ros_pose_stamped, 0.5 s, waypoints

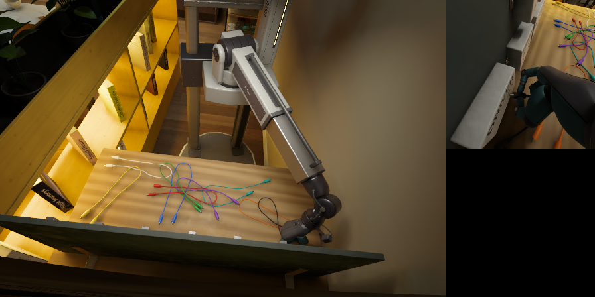R 781 141 49, 50 15 -85, -24 -92 -30, 0, tips 16 37 105, 26 55 102, 7 32 70, -8 28 64, -17 31 56. Base. Camera 907 -211 899, -57 15 -81, 12 99 9
pose: {position: {x: 0.7811, y: 0.1411, z: 0.0495}, orientation: {x: -0.950, y: 0.155, z: -0.244, w: 0.120}}
gripper: {position: 0.0000}
thumb: {thumb_x: 0.0160, thumb_y: 0.0367, thumb_z: 0.1053}
index: {index_x: 0.0259, index_y: 0.0548, index_z: 0.1016}
middle: {middle_x: 0.0068, middle_y: 0.0323, middle_z: 0.0701}
ring: {ring_x: -0.0077, ring_y: 0.0284, ring_z: 0.0638}
little: {little_x: -0.0170, little_y: 0.0311, little_z: 0.0561}
base: {forward: 0.0000, left: 0.0000, turn_left: 0.000}

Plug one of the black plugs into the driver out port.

pose: {position: {x: 0.7852, y: 0.1399, z: 0.0498}, orientation: {x: -0.950, y: 0.149, z: -0.246, w: 0.125}}
gripper: {position: 0.0004}
thumb: {thumb_x: 0.0219, thumb_y: 0.0538, thumb_z: 0.0923}
index: {index_x: 0.0230, index_y: 0.0418, index_z: 0.0922}
middle: {middle_x: 0.0068, middle_y: 0.0323, middle_z: 0.0703}
ring: {ring_x: -0.0081, ring_y: 0.0285, ring_z: 0.0629}
little: {little_x: -0.0163, little_y: 0.0313, little_z: 0.0571}
